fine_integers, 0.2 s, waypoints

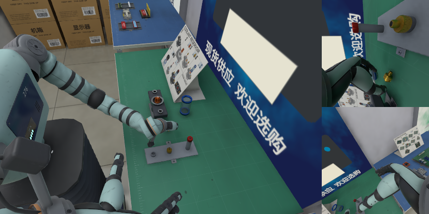R 363 -304 528, 44 75 -48, 70 -63 -33, 81, tips 13 -10 103, 18 89 104, 3 90 105. L 534 129 46, 8 67 -74, -99 12 0, 28, tips 13 -11 105, 13 -67 105, 5 -37 63. Base. Camera 352 -412 801, 17 65 -74, 98 -22 3
36279,-30439,52807,-21310,-7183,-10052,8060,1260,-1035,10330,1784,8898,10428,338,8962,10528,53438,12907,4558,-16625,18828,6418,2836,1261,-1114,10461,1280,-6740,10516,522,-3682,6263,0,0,0

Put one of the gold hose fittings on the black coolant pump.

36299,-30441,52782,-21312,-7202,-10097,8060,1258,-1031,10331,1785,8896,10429,337,8961,10529,53680,13423,3272,-17404,18140,6839,2339,1258,-1354,10456,1280,-6359,10520,522,-3583,6254,50,-24,-5
